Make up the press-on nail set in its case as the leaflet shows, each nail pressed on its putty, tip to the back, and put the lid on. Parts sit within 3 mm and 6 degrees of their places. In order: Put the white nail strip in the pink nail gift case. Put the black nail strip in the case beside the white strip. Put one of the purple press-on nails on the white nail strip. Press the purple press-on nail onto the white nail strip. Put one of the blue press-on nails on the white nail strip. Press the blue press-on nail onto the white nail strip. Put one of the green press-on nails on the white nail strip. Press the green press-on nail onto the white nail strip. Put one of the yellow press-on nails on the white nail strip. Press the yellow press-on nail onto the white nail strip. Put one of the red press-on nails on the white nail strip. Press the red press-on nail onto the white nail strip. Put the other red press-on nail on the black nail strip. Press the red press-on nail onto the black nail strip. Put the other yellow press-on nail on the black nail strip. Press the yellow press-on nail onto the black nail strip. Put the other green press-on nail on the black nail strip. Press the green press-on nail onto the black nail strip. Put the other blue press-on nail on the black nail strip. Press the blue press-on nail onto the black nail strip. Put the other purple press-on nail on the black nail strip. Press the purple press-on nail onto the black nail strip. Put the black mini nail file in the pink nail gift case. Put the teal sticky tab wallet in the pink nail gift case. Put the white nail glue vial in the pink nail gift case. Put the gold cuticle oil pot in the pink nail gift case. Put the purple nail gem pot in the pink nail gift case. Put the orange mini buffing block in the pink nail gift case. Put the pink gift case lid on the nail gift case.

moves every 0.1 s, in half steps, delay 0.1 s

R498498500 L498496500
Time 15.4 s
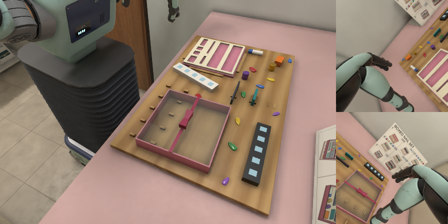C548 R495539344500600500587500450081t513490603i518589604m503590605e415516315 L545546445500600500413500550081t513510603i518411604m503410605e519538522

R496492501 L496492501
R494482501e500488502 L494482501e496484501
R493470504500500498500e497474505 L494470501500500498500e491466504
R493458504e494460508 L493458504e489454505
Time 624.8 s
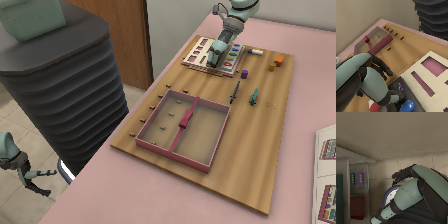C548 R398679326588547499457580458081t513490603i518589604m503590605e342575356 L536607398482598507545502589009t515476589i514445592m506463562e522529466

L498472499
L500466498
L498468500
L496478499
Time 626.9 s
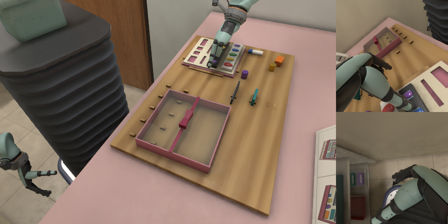C548 R398679326588547499457580458081t513490603i518589604m503590605e342575357 L538599395483599504530502595047t513501605i513421607m506463562e521523470

L515496466501446494500t500490500e503478503
L515496466500446492500t500489500i500506499
L512496471498454492500t500487500i500510500
L508496473499462494500i500511500
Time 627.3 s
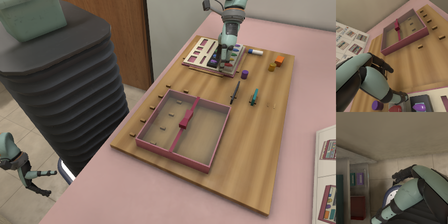C548 R398679326588547499457580458081t513490603i518589604m503590605e342575357 L541599388488599498492501600028t513488605i513431606m506463562e522519470

L507496478499470496500t500491500i500511500
L506496482501476498500t500491500i500511500
L505496485501478498500t500497499i500505499
L503496487501478496500i500503500
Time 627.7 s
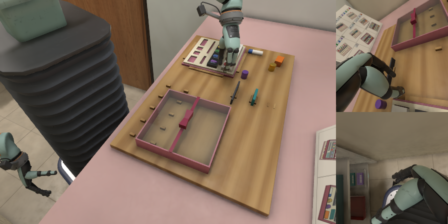C548 R398679326588547499457580458081t513490603i518589604m503590605e342575357 L543598384491600496470501595012t513478604i513444605m506463562e524517467

L505496485501476496500t499500500i500502500
L507496484501476498500t500495499i500506499m500500499
L506498482501472498500t500500501i500502500m499500500
L508498480501468496500t500499500i500502500
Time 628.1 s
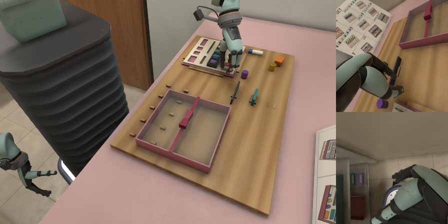C548 R398679326588547499457580458081t513490603i518589604m503590605e342575357 L544598381493600496455500589008t513476604i513448605m505463562e523521467

L509496475501464496500t500496499i500505499m500500499
L510496473503460495500t500498500i500499500m500500501
L511496469505456495500
L513498466505452495500m500500501
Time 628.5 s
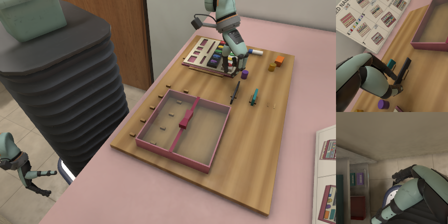C548 R398679326588547499457580458081t513490603i518589604m503590605e342575357 L547598375497600497431500572007t513475604i513448605m505463563e523531463

L513498466503452497500
L512500471503456497500
L507504478505468497500
L503508485503478497500
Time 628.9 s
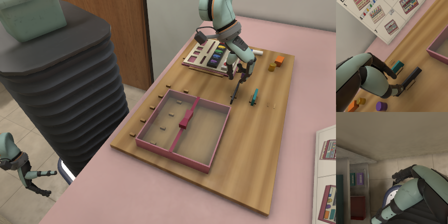C548 R398679326588547499457580458081t513490603i518589604m503590605e342575357 L550599369500600499412500547008t513475605i513446605m505463563e523540453

L500506492
hold
hold
hold
L500506500500498500500
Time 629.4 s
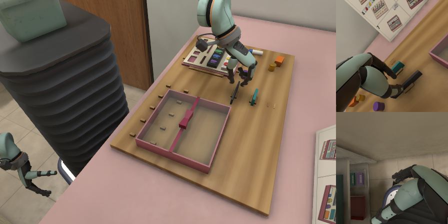C548 R398679326588547499457580458081t513490603i518589604m503590605e342575357 L550600368500600500410501543008t513475605i513446605m505463563e523542451

L500518500502498501500
L500522498
L500518498
L500516500
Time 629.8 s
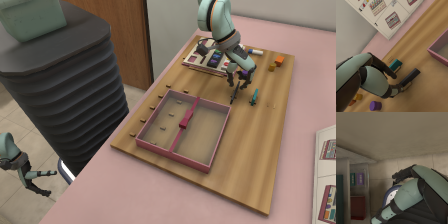C548 R398679326588547499457580458081t513490603i518589604m503590605e342575357 L551604367500600501409499542008t513475605i513446605m505463563e522544450

L498514500e499502496
L498508500
L500504500
hold
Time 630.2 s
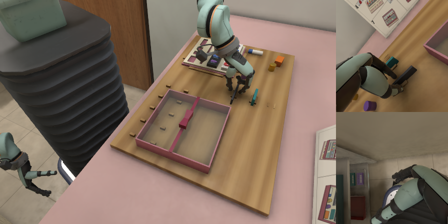C548 R398679326588547499457580458081t513490603i518589604m503590605e342575357 L551607367500600501409499542008t513475605i513446605m505463563e522545449

hold
hold
Lt500494500i500505500
hold
Li500505500
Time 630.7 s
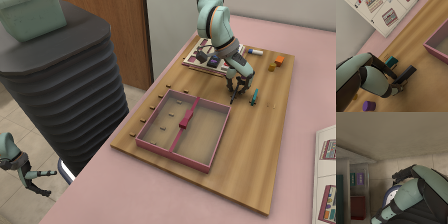C548 R398679326588547499457580458081t513490603i518589604m503590605e342575357 L551608367500600501409499542001t513471605i513450606m505463563e522545449

Lt500495500i501505500
Lt500495500i501505500
Lt500495500i501506500
Lt500498499i500503499
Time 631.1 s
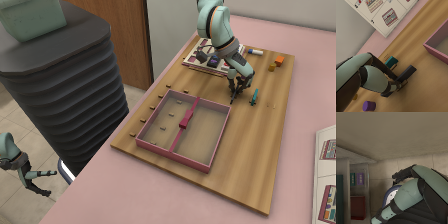C548 R398679326588547499457580458081t513490603i518589604m503590605e342575357 L551608367500600501409500542000t513468605i514453606m505463563e522545449

L498498500500498500500t501494497i501507497m500500498
Lt501489495i502510495m500500497
Li502510496
Lm500500497
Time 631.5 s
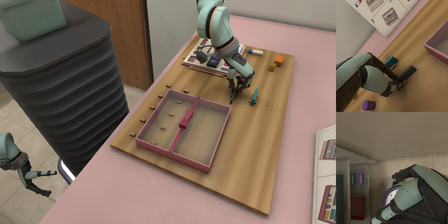C548 R398679326588547499457580458081t513490603i518589604m503590605e342575357 L551608367500600501409499541000t513467604i515454605m505463560e522545449

Li501511496
Lm500500497
Lt501491497
hold
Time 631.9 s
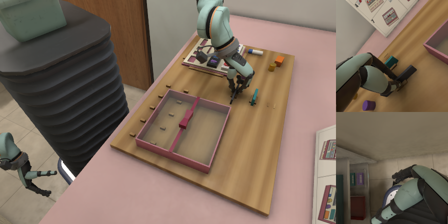C548 R398679326588547499457580458081t513490603i518589604m503590605e342575357 L551608367500600501409499541000t513467604i514454605m505463557e522545449

L498494500m500500498
L498492500
L500488500
L500482500m500500498
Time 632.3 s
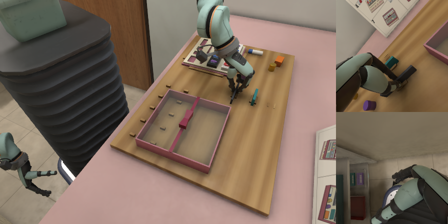C548 R398679326588547499457580458081t513490603i518589604m503590605e342575357 L551607367500600501409499541000t513467604i514455605m505463555e522544449

L498478500
L498474500
L498474500t501489496m500499498
L500476498
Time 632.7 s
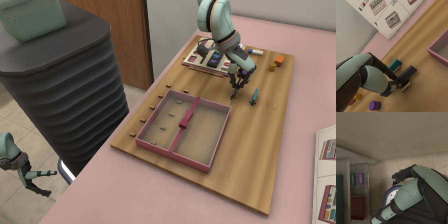C548 R398679326588547499457580458081t513490603i518589604m503590605e342575357 L551602368500600501409500541000t513467604i514455605m505463554e523542450

L500482498
hold
hold
hold
L497484513
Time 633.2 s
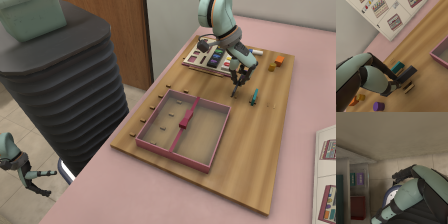C548 R398679326588547499457580458081t513490603i518589604m503590605e342575357 L551600367500600501409499541000t513467604i514455605m505462552e523542450

L492472528
L487476552
L487486575498498499500
L483492588
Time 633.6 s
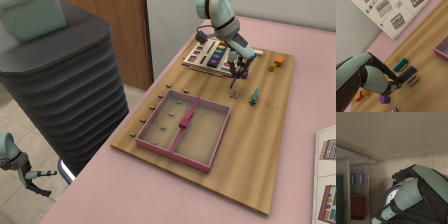C548 R398679326588547499457580458081t513490603i518589604m503590605e342575356 L549596378500600500409500541000t513467604i514455605m505462552e522536461

L482496592500500498500
L482498592e477438571
L482498592500498500500e476430563
L482498592500496500500e472428558
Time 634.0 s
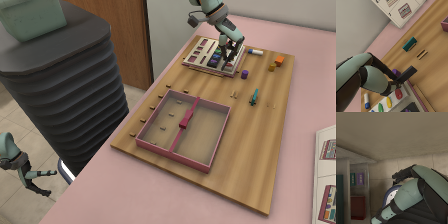C548 R398679326588547499457580458081t513490603i518589604m503590605e342575357 L546596396502600499409502541000t513467604i514455605m505462552e516523477

L482498592500498498500
L482500592
L482500590500498500500
L484508582
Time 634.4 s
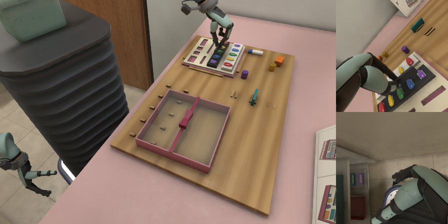C548 R398679326588547499457580458081t513490603i518589604m503590605e342575357 L542596417503600498408503539000t513467604i514455605m505462552e510506486

L486516565
L493522539
L498524517
L499516504
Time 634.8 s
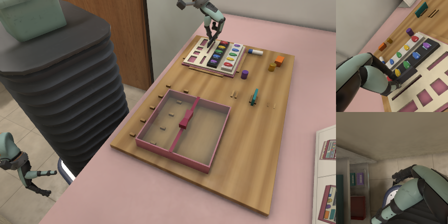C548 R398679326588547499457580458081t513490603i518589604m503590605e342575357 L540601429503600498408503539000t513467604i514455605m505462552e508503488

L500504500501500498500
Lt503490497
hold
hold
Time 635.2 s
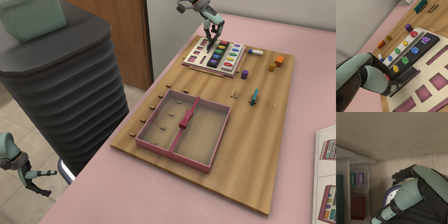C548 R398679326588547499457580458081t513490603i518589604m503590605e342575357 L540602429503600499408504539000t513467604i514455605m505462552e508505488

hold
hold
hold
L499496496
hold
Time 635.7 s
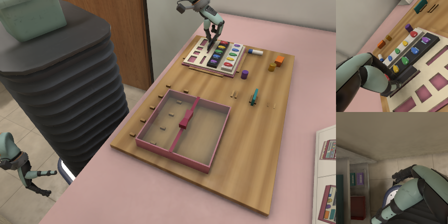C548 R398679326588547499457580458081t513490603i518589604m503590605e342575357 L540602429503600499408504539000t513467604i514455605m505462552e508505488

hold
hold
L500500500498500500500
L500504500
L500508498498502500500
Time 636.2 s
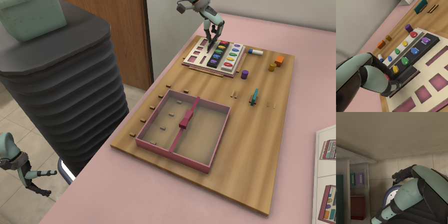C548 R398679326588547499457580458081t513490603i518589604m503590605e342575357 L540603429503600498408504539000t514467604i514455605m505462552e508505488

L500508498
L500508498
L500508498
L500508498
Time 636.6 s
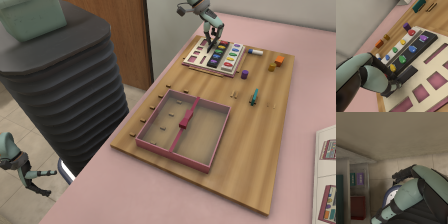C548 R398679326588547499457580458081t513490603i518589604m503590605e342575357 L540606429503600497408504540000t514467604i514455605m505462552e507508489

L498504499
L498500499
hold
hold
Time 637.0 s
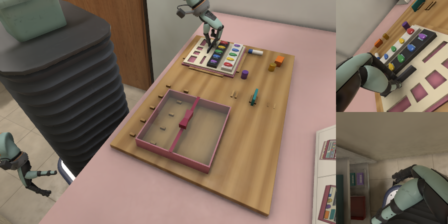C548 R398679326588547499457580458081t513490603i518589604m503590605e342575357 L540606429503600497408504539000t513468604i514454605m505462552e507509489

Lt501493497i501507497
Lt500498499i500502499
Lt500501500i500499500
Lt500501500i500499500
Lt500502500i500498500
Lt501503500i500498500
Lt500506500i499495500m500500502
Lt500506500m500500503
Lt499506500m500501506
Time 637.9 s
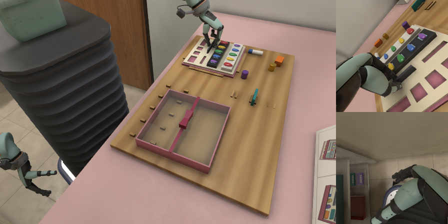C548 R398679326588547499457580458081t513490603i518589604m503590605e342575357 L540606429503600497408504539004t513472604i513449605m505462554e507509489

Lm500503505
Lt499504501m500501505
Lm500500504
hold
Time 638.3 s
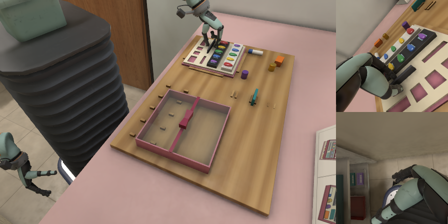C548 R398679326588547499457580458081t513490603i518589604m503590605e342575357 L540606429503600497408504539007t513475604i513447605m505464560e507509489

L500494500t500501501
L500490500m500500501
L500482498t500498500
L500476498
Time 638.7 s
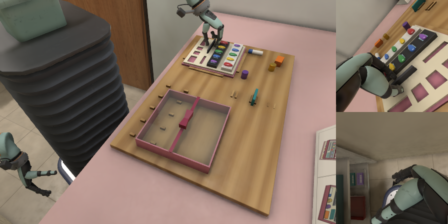C548 R398679326588547499457580458081t513490603i518589604m503590605e342575357 L540605429503600497408504539009t512477605i513447605m505464562e507507489

L500472498t500498499
L500472498
L500476498
L500482498
